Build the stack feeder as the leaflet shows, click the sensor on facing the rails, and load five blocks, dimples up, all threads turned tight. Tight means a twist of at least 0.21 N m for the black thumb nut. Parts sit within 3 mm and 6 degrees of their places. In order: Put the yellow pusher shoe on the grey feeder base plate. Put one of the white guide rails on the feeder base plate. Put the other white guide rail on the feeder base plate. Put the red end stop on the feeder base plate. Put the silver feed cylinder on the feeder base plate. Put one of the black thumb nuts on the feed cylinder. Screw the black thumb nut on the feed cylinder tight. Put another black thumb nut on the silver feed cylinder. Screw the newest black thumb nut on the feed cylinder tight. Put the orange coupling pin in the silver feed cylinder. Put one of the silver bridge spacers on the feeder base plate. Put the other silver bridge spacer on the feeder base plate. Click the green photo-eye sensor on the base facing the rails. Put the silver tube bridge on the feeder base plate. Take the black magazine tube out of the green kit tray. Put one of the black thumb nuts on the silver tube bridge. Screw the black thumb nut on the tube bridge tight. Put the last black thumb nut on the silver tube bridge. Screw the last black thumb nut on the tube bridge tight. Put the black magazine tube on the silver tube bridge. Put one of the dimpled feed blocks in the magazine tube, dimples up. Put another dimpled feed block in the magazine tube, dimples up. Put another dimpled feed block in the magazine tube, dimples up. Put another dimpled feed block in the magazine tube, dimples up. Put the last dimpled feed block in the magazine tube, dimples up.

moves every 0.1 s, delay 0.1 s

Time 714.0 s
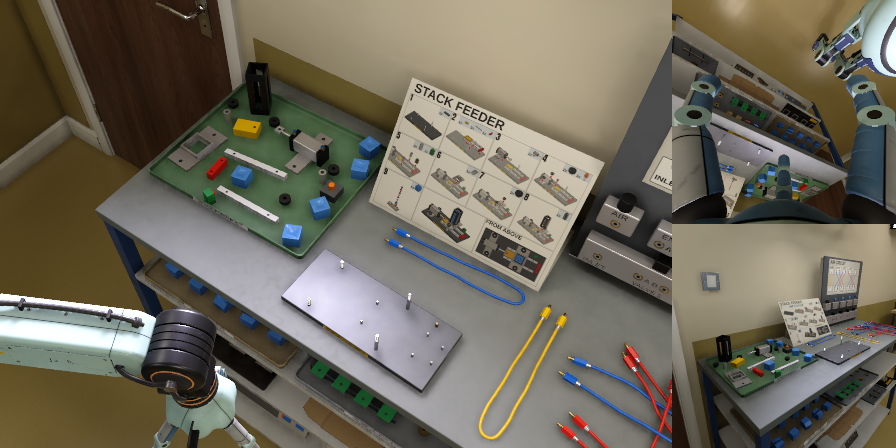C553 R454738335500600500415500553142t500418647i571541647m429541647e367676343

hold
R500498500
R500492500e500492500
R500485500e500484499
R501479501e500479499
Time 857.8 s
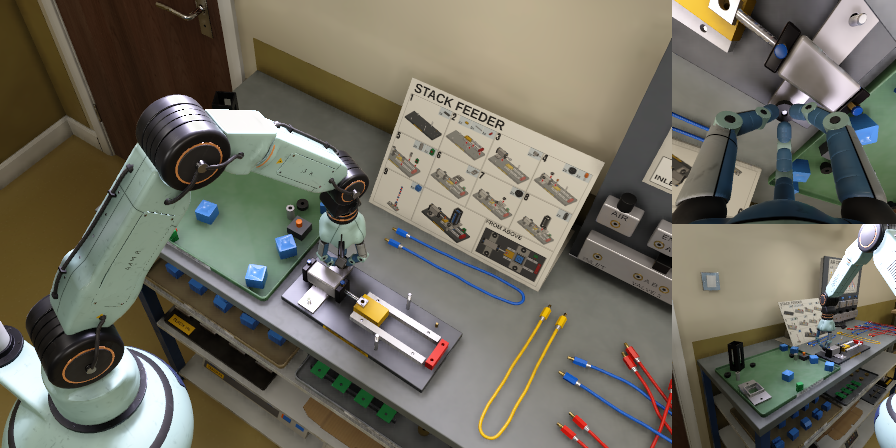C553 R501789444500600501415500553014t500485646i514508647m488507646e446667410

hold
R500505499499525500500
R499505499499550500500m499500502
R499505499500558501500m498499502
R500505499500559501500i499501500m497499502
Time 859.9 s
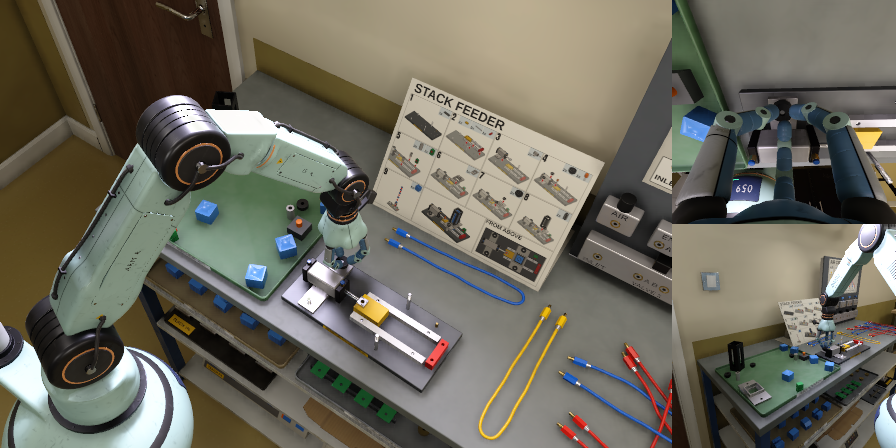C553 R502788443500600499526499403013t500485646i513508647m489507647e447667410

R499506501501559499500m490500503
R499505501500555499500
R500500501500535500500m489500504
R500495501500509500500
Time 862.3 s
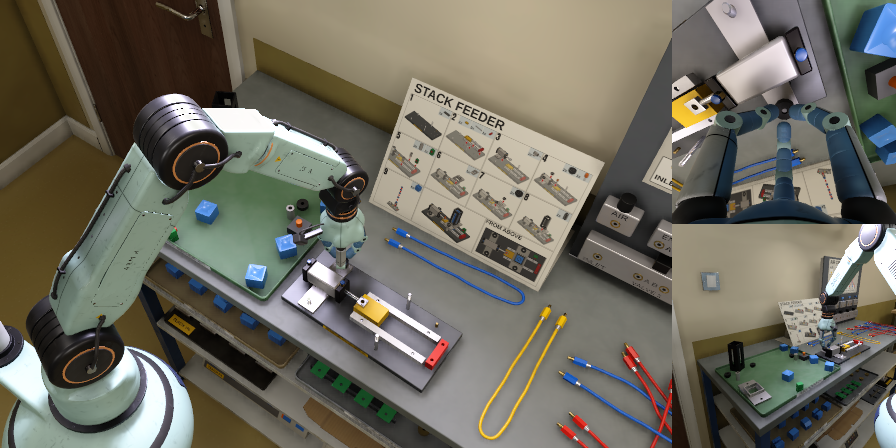C553 R501787444500600500484500599015t500485646i513508647m487508647e446666410

R500500500500441500500
R500502500500447500500
R500506500500466500500
R500510500
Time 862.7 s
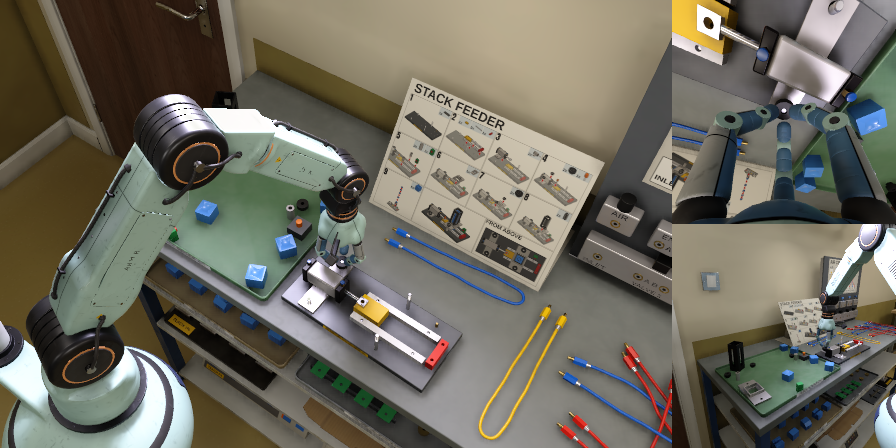C553 R501788444500600500418500557015t500485646i513508647m487508647e446667410

R500508500
R499505499499500500500
hold
hold
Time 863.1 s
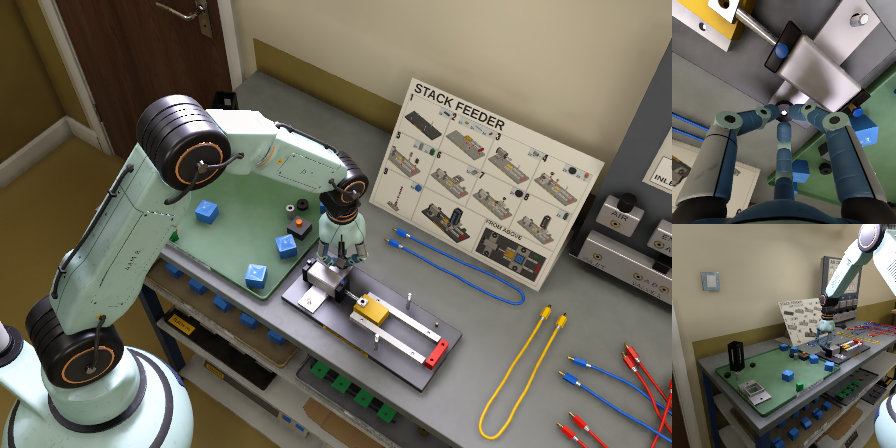C553 R501789444500600500415500552014t500485646i513508647m487507646e447667410

R500505499500525500500m499501502
R500506499500550500500
R500506499500558501500m498500502
R500506499499559501500
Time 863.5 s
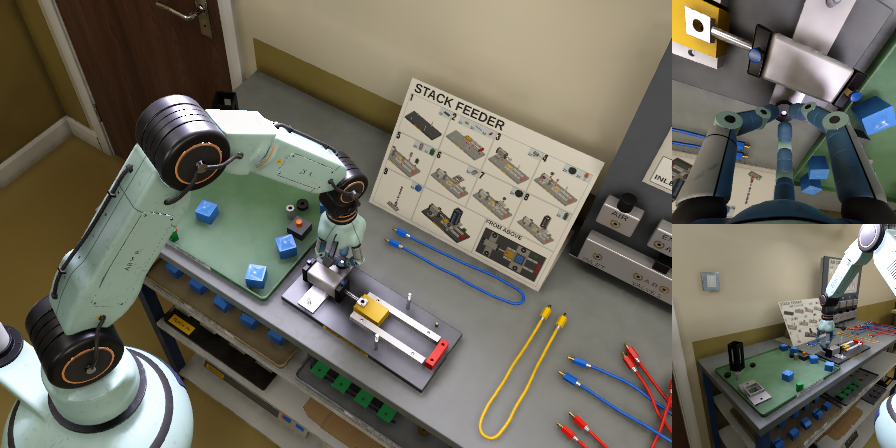C553 R501789444501600501448500585014t500485646i514507647m488508646e446667410

R500506499499559501500m497500503
R499506499500559501500m496499503
R499506499500559501500
R499506499500560501500i499501500m495500503
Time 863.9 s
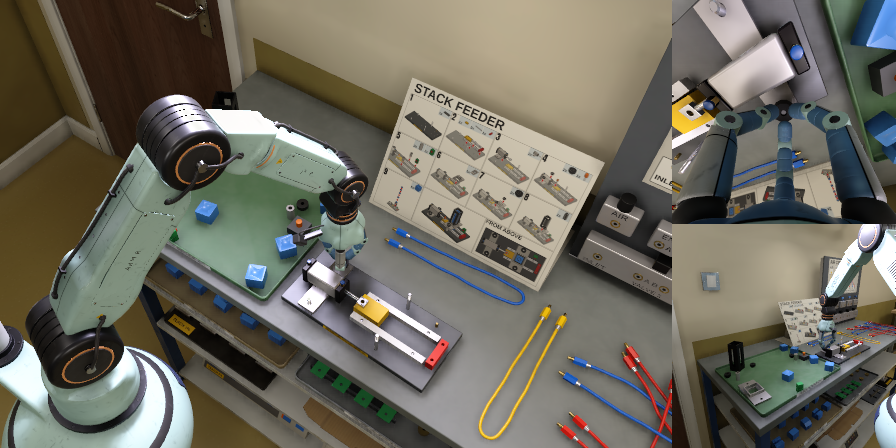C553 R502789444501600501533499594013t500485646i514507647m489508646e446667410

R499506499500559501500m494500503
R498506499500559501500
R498506499500559502500m493500504
R498506499500559502500
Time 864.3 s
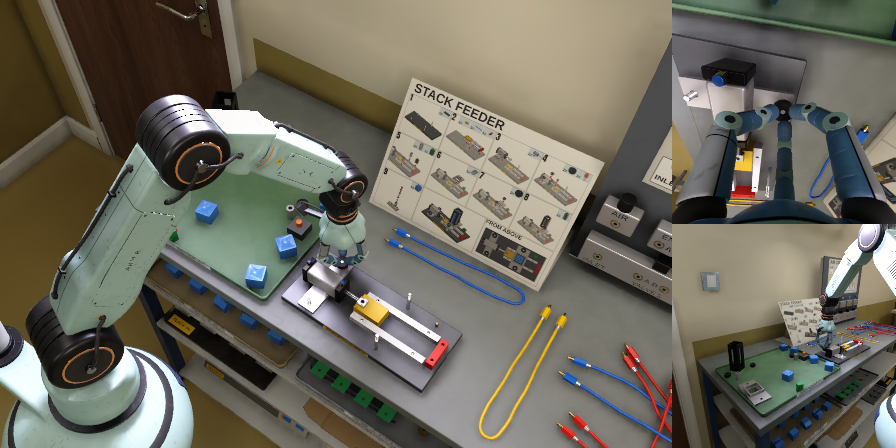C553 R502789444501600500589499545013t500485646i513508647m489508646e446667410

R499506499500559501500
R499505499500560501500t500500501m498500501
R499505499500559501500m498499500
R499505499500560501500m498497499
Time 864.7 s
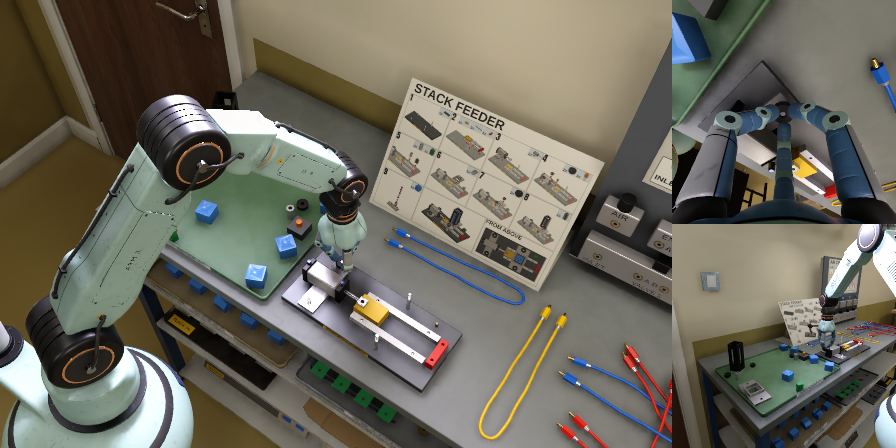C553 R502789444500600500592500460016t500485646i514506646m485510649e447667410

R500505500500560500500i499503501m499496498
R499505499500559500500t500498502m497496499
R498505500500559500500
R498506500501560500500t500498501m495495500
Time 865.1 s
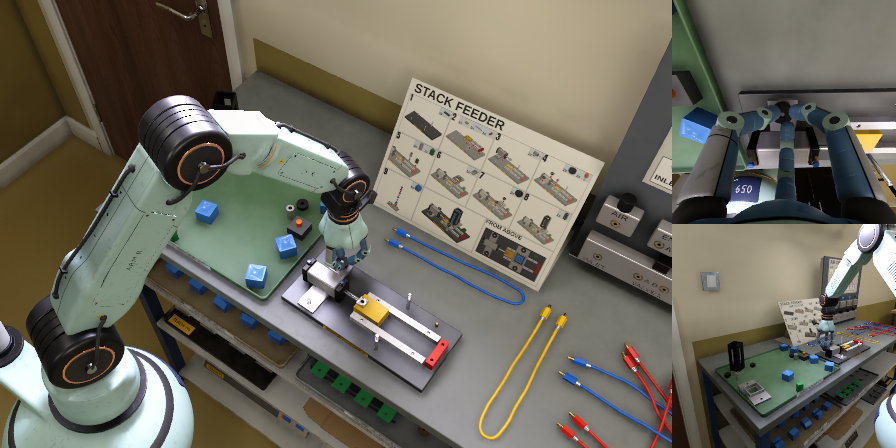C553 R502789444500600499516499401014t500486646i513509647m491513647e447668411

R498506500501560499500t500497501i500499500m493493500
R499506500500556500500m492491500
R500505500500535500500m493493500
Rt500496501i499501499m494493500
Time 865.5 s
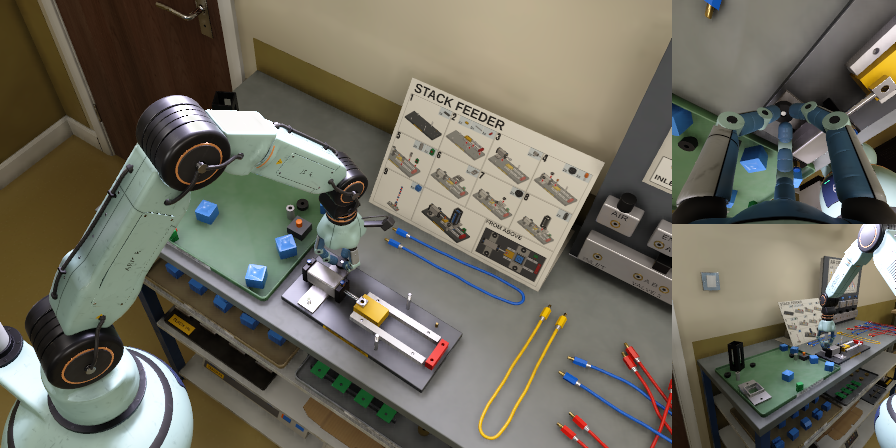C553 R501789444500600500440500420014t500486646i515507647m486508646e447667410

Rt500495502i498501499m497496500
Rm503503500
Rt500487502i504505499m499508500
R500500500t500484502i506506499m497508500
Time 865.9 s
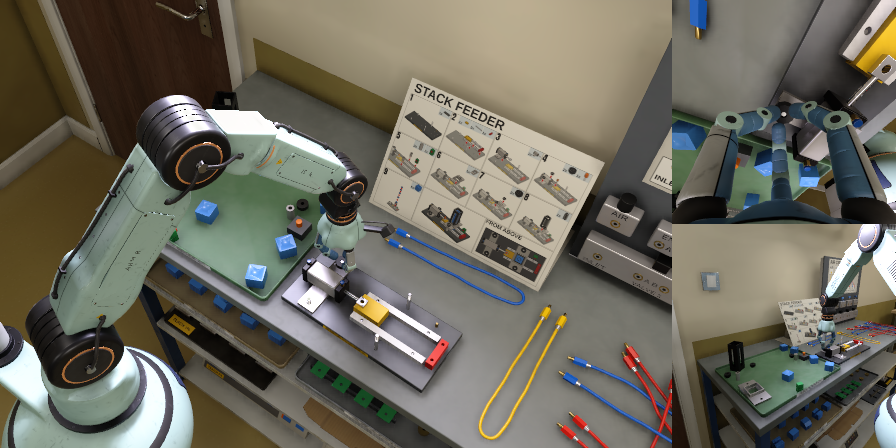C553 R501789444501600500436501423015t500487645i515507646m483503646e447667410

R500495500499496501500t500483503i507507500m496506500
R500495500499477500500t500494501i504502501
R500498500500456500500t500503499i501500501
R500500500500447500500t500506499
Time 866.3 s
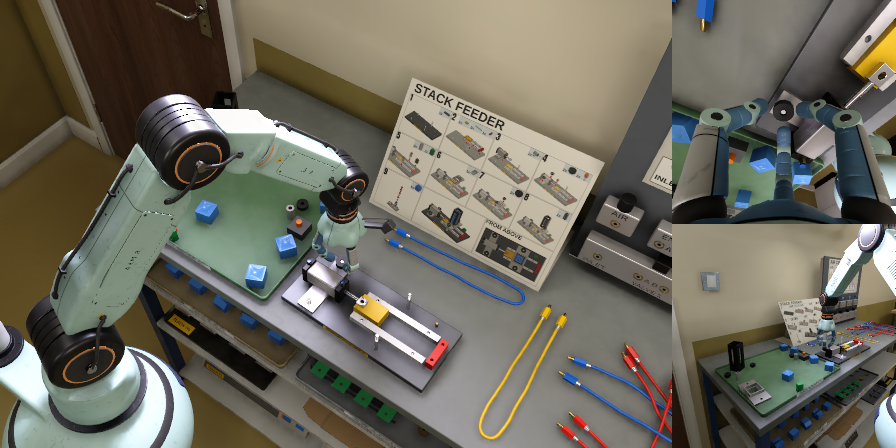C553 R501788444500600499457500410035t500471648i521513646m480512646e446667410

R500500500500446500500i499499500
R500501499500445500500m500502501
R500501498500444500500
R500502498500444500500m498505502
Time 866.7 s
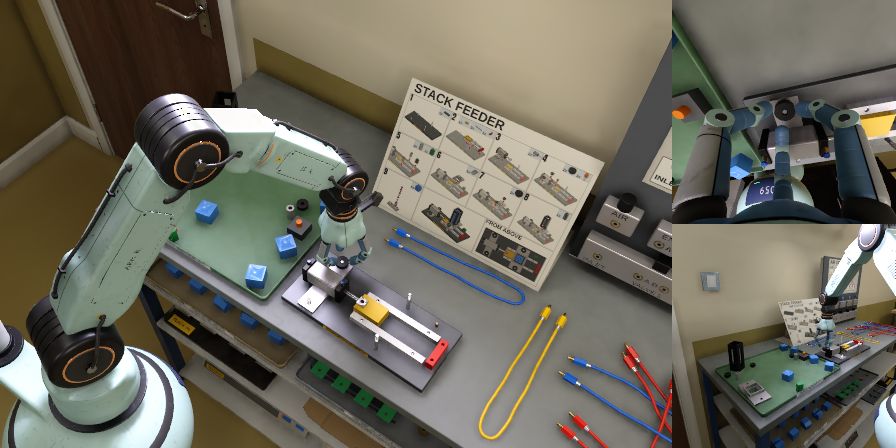C553 R501787444500600500537500407028t500476647i520512646m482507645e446667410

R500502499500445500500m497506502
R500502499500445500500m497506502
R500502500500444500500m497504501
R500500500500445500500m499500500
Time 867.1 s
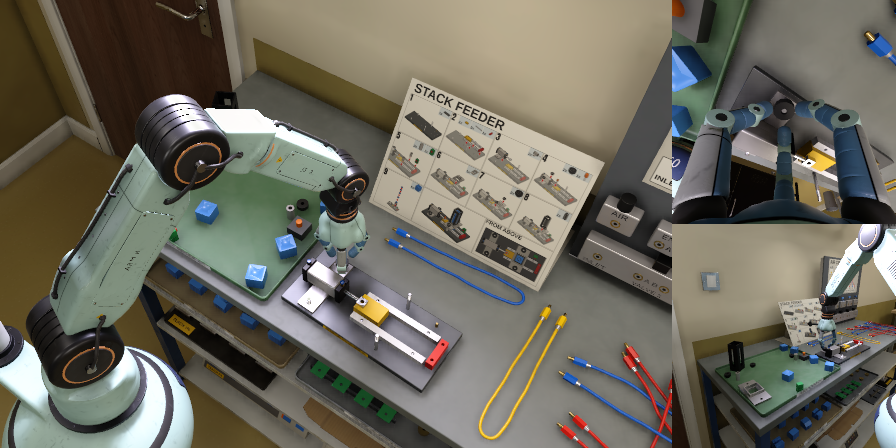C553 R501788444500600499590500456031t500477647i520512646m480513647e446667410

R500501500500449500500m500498499
R500508500500469500500
R500513500500489500500
R500510500
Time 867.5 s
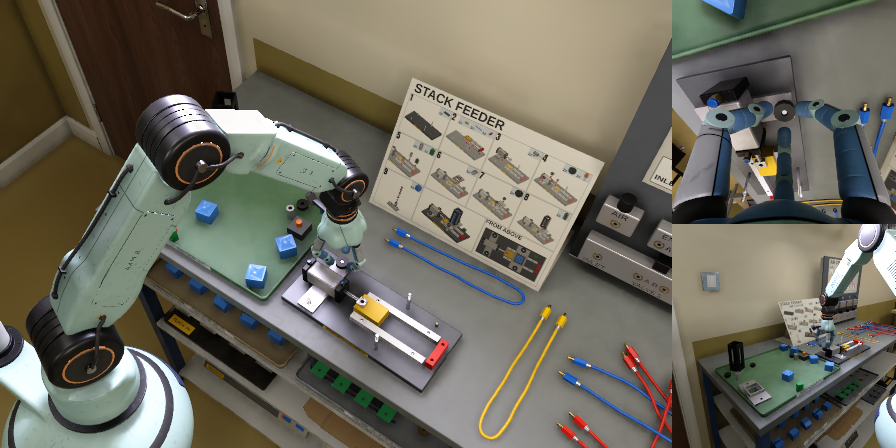C553 R501789444500600500597500524031t500477647i520512646m479512647e447667410

hold
hold
hold
Rt500505500i496497500m504498500
hold
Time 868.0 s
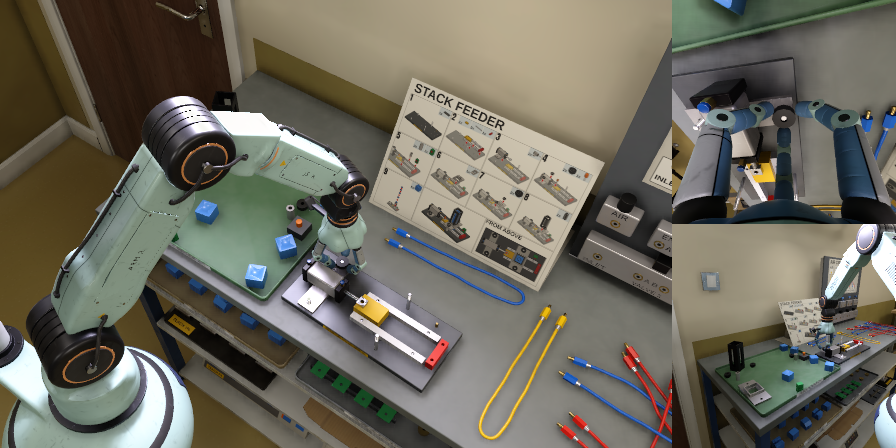C553 R501792444500600499597501526030t500478646i520512646m480512646e448669411

Rt500505500i496498500m504498500
Rt500499500i500500499m501499500
Rt500512494i485491491m514491492
Rt500524487i471483480m528484481
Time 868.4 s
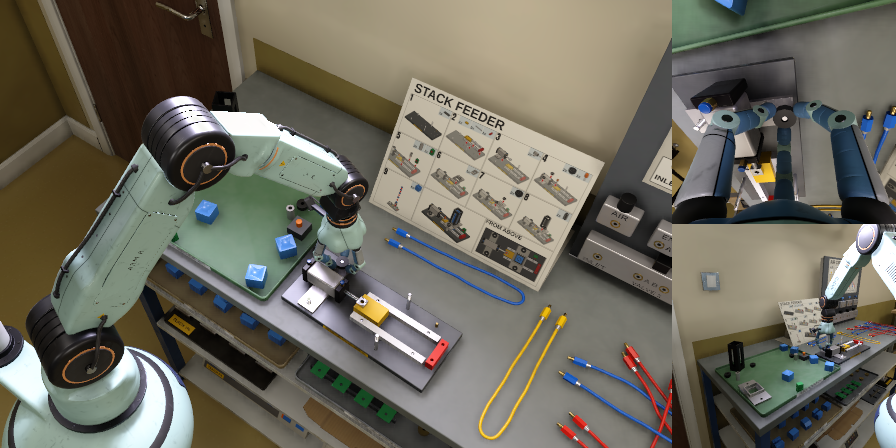C553 R501792444500600500597500526024t500481647i518510647m482510647e448669411

Rt500525485i470482478m530483478
Rt500522488i473484482m526486483
Rm526487483
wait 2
R500499500500507500500
R500500500500514500500t500523487i472482480m528487481
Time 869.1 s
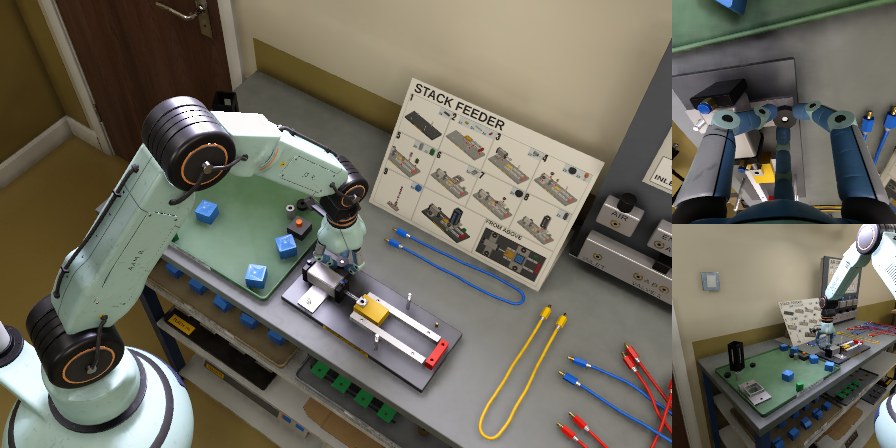C553 R501792444500600500597500524020t500483646i516510646m484508645e448669411

R501500500500516500500t500522488i472483481m527486482
R501499501500516500500t500523487i471484480m526485481
R500499501500516499500t500526484i466483475m528482478
R500500501500516499500t500528482i463482472m530480475
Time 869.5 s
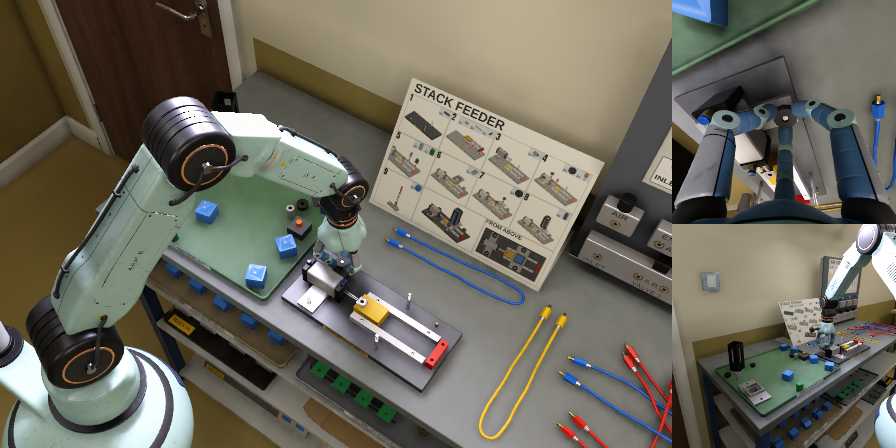C553 R501792443500600499600500501020t500483646i518507646m487510645e448669411

R501499501500516500500t500530481i461482470m531479473
R501499501500516500500i461482469
R501499502500517500500i461483470
R501499502500516500500
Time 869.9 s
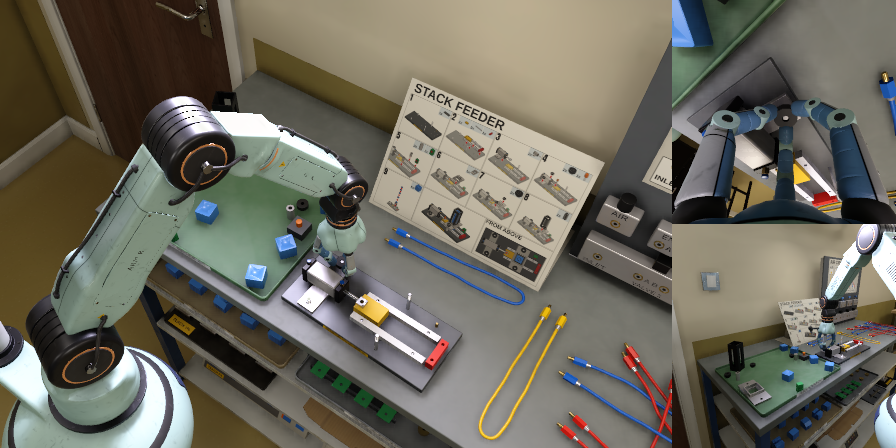C553 R501792443500600499597500477019t500483646i519507646m488511645e448669411

R501499502500512499500i460484470m529477474
R502499502500508499500
R502499502500507500500
R502499501501506500500t501529481i459485470m528476474
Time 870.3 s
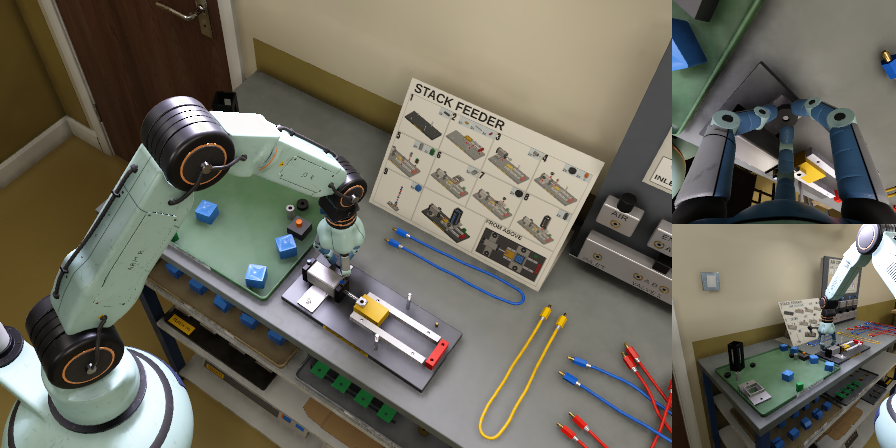C553 R501792443500600499593500463019t500483646i519506646m488511645e448669411

R502499501501506500500
R502499502500506500500
R500500500500500500500t501529481i458486470m527475474
hold
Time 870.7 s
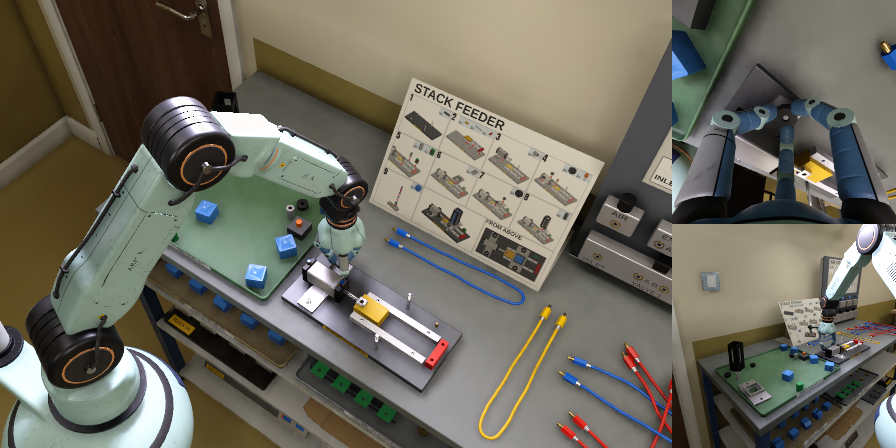C553 R501792443499600500590501456019t500483646i519506646m489511645e448669411

Rt501529481i458487469
Rt501529481
Rt501529481m526474474
Rt501527483i460485471m527478476
R501500500500496500500t501513494i481493491m512489492
R501500500500490500500t500499500i500500501m499500500
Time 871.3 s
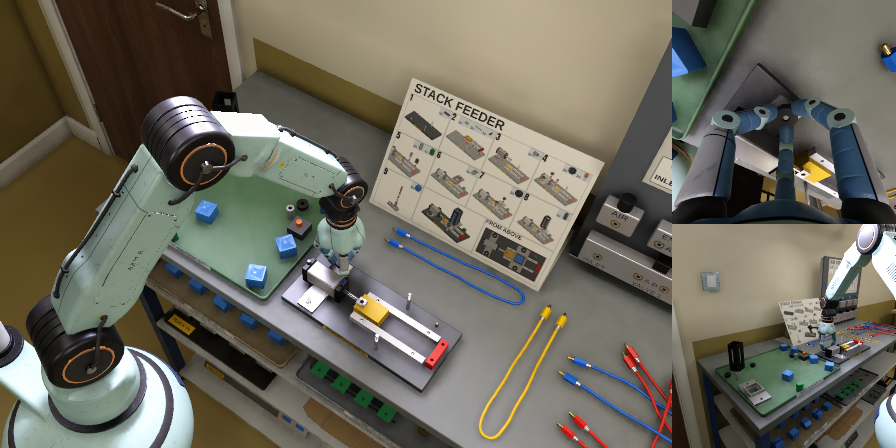C553 R501792443499600500591500459019t500483646i520507646m488511645e448668411

R500500500500491500500t500498500i502501500m498501500
Rt500496500i503502500m497502500
Ri503501499
R500500500500500500500
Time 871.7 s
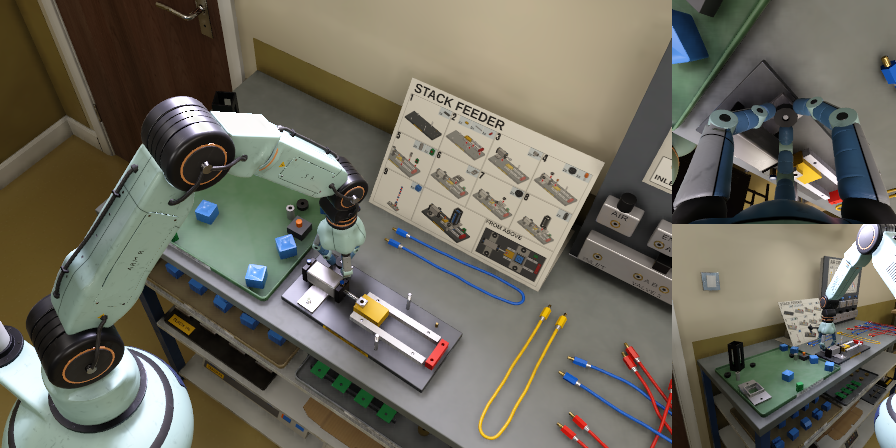C553 R501792443500600500595500469025t500480646i522508647m485512645e448668411

Rt500498500i500501500m498501500
Rt500498500i499502500m496500500
Rt500498500i498503500m496500501
Rt500496500i500503500m495501501
R498487503500496500500m494501501
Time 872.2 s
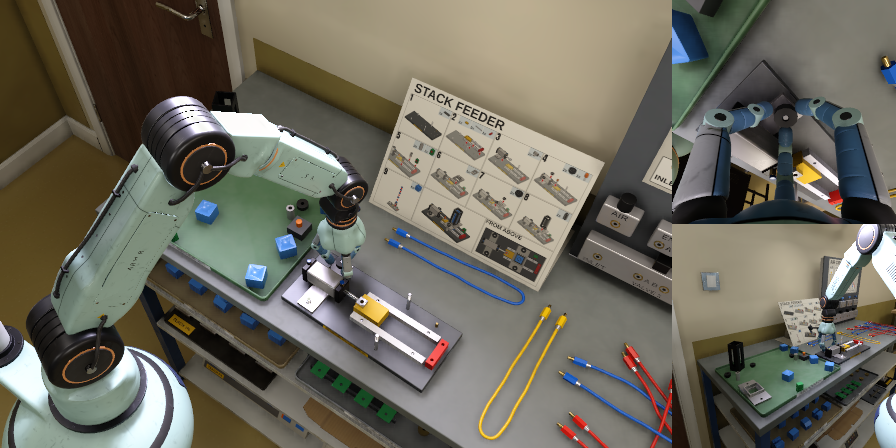C553 R501792443500600500595500469031t500477646i522511646m482513645e448668411

R496469508500490500500i501502500m494501501
R493470514500480500500
R490484521500469500500m499500500
R488496525500464500500
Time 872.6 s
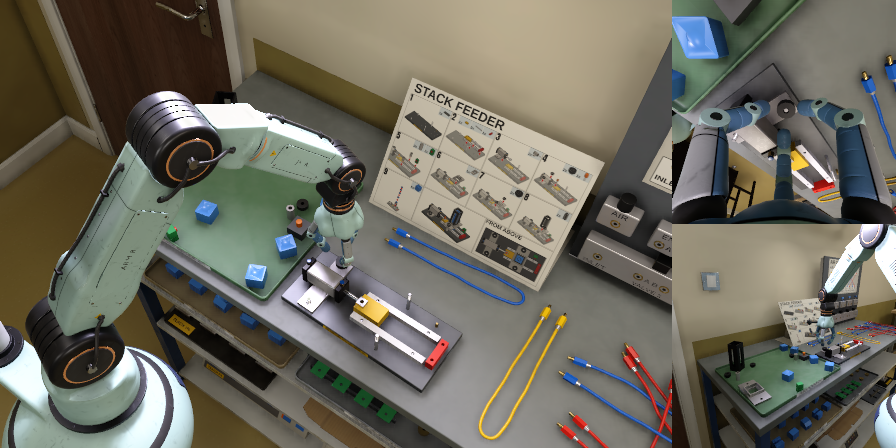C553 R499782447500600500599500485038t500473646i523513646m476514646e443665410

R488499526500463500500m501500500
R488500526500463500500
R488500526500463500500
R487500526500463500500
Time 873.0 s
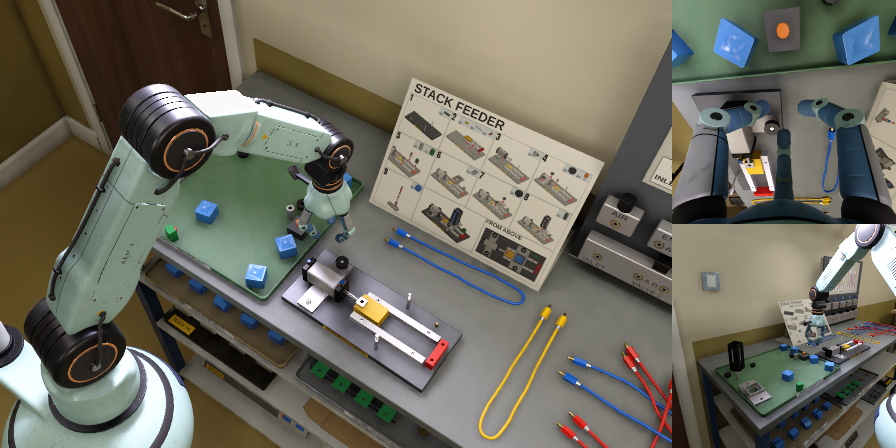C553 R493781459500600500588500547037t500473646i523513646m477514646e440666416

R487500526500463500500
R487500525501464500500
R488500525501464500500
R488500525500463500500
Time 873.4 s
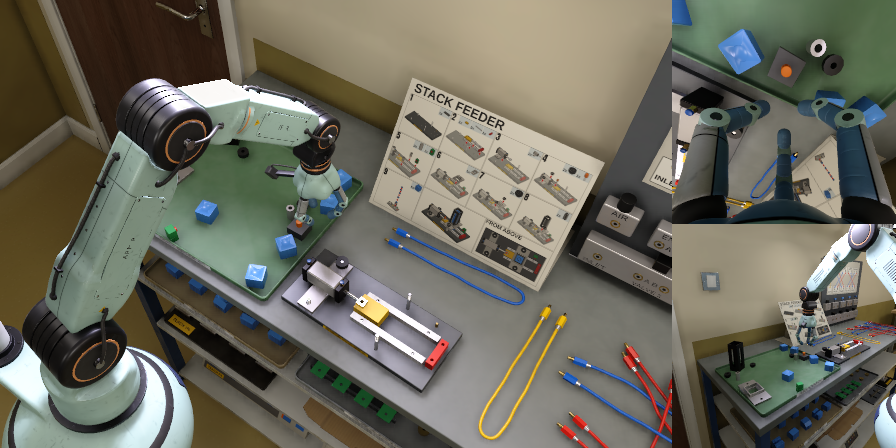C553 R488781471500600500550500587037t500473646i523513646m477514646e438668421

R488500526500463500500
R488501525500464500500
R488502525500463500500
R490509520500470500500
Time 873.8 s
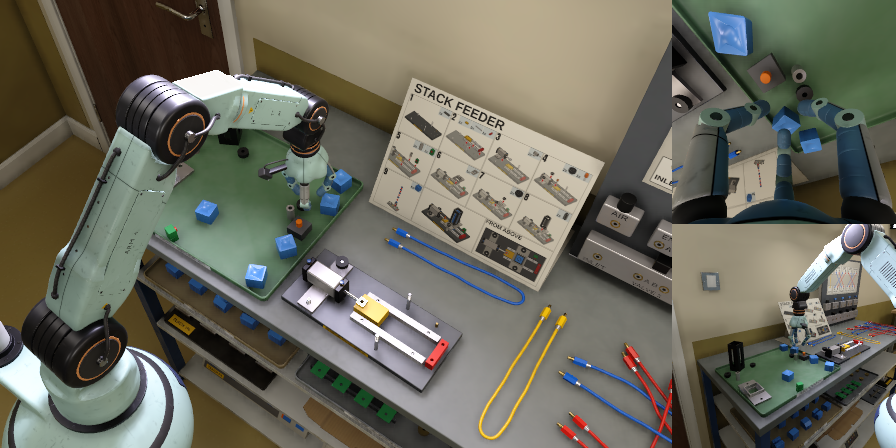C553 R482782482500600500495500600037t500473646i523513646m477514646e436671426

R494519513501481500500
R497518506501490500500
hold
hold
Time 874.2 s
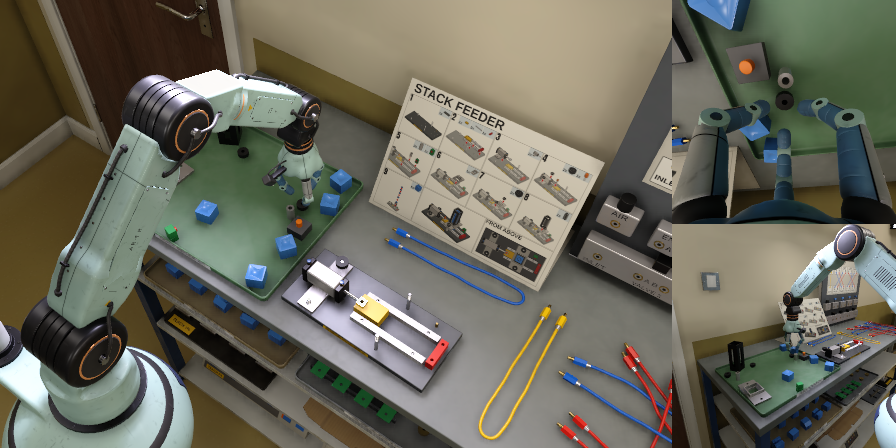C553 R480787487500600500470500595037t500473646i523513646m477514646e437674430

hold
hold
R500507500
R500515500499500500500
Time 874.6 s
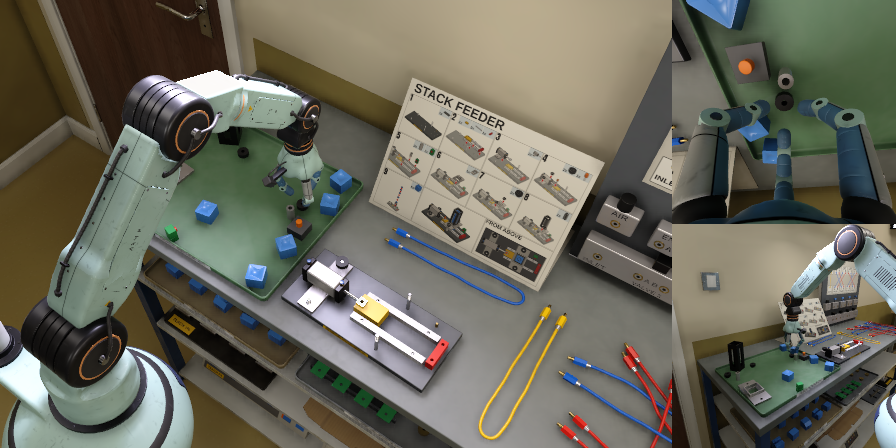C553 R480787487500600500469500595037t500473646i523513646m477514646e437674430

R500518500
R500517501
R499513500
R500508500
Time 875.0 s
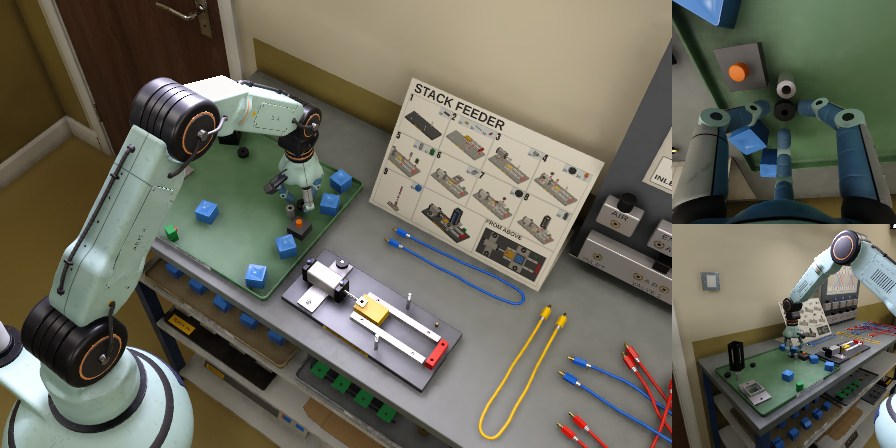C553 R480795487500600499469501595037t500473646i523513646m477514646e439678432

hold
R500501500
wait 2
Rt500504500i497498500m504497500
hold
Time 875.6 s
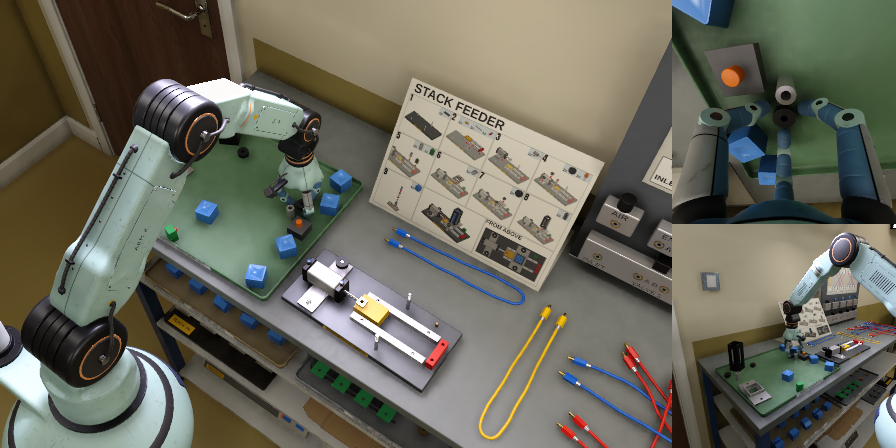C553 R480797487500600500469500595037t500473646i523513646m477514646e439679433

Ri497498500m504497500
Rt500504500i497498500m504498500
Ri497498500m504498500
Rt500504500i496498500m504498500
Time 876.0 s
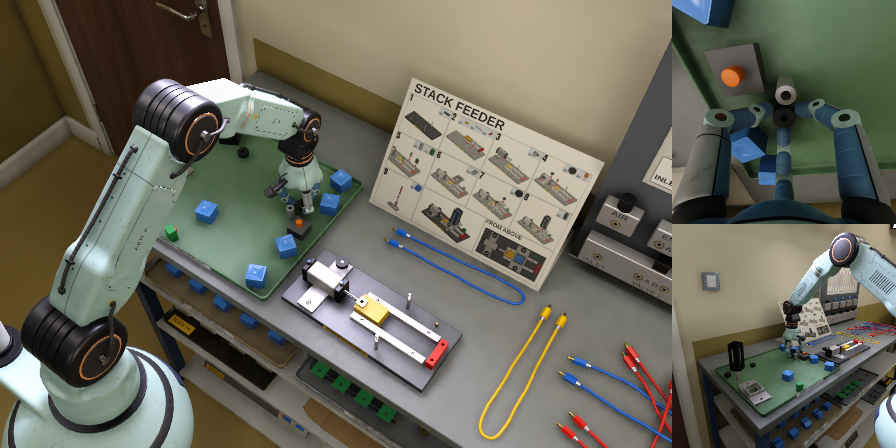C553 R480797487500600500469500595027t500479646i519511646m482510647e439679433

Rt500504500i496498500m505498500
Rt500501500i498499499m503499499
Rt500504498i493496497m508496496
Rt500508496i488493494m513493493
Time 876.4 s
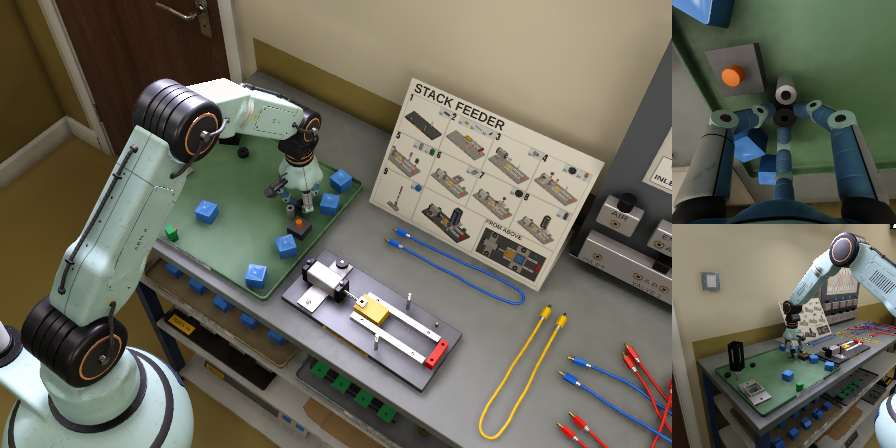C553 R480797487500600500469500595023t500480646i518510647m484509647e439679433

Rt500510495i486493493m513492492
Rm512493493
Ri487493493
hold
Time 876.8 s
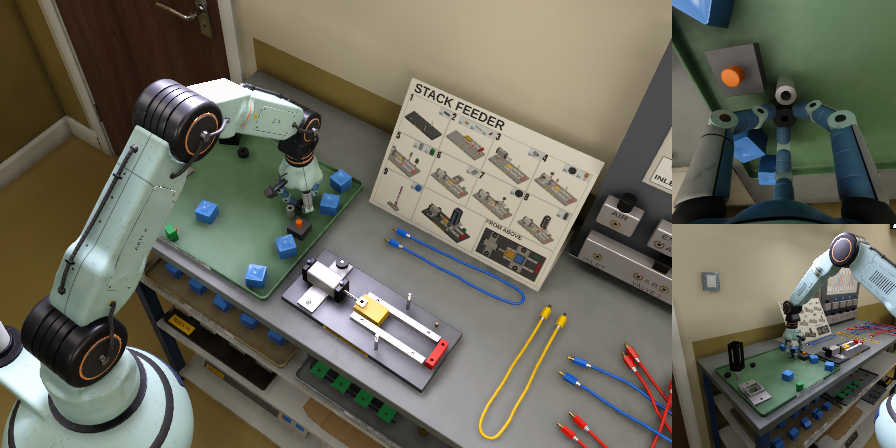C553 R480797487500600500469500595021t500481646i517510646m485508646e439679433

hold
R500477498500497500500
R500454494500492500500
R501449483500486500500
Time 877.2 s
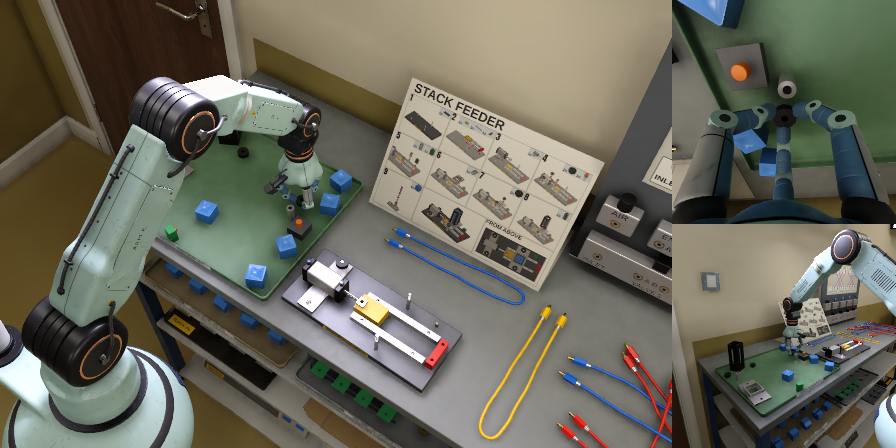C553 R480790486500600500466500594021t500481646i517510646m485508646e438677432

R502459470500480500500
R503473459500478500500
R504486450499478500500
R504494446499477500500
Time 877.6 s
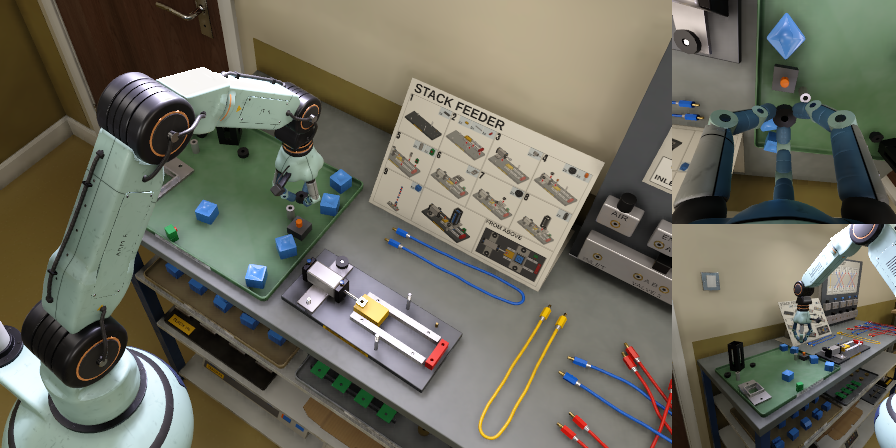C553 R481774469500600501436500577021t500481646i517510646m485508646e432662415

R504497446499477500500
R505498445499477500500
R504499445499478500500
R504499445499478500500
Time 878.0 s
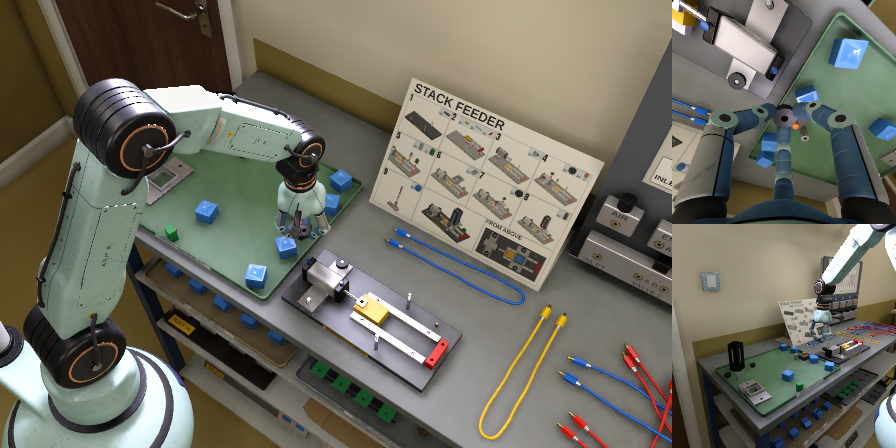C553 R483773447500600501416500554021t500481646i517510646m485508646e430656406

R504501447499477500500
R504513452499477500500
R503525463499480500500
R502529479499486499500
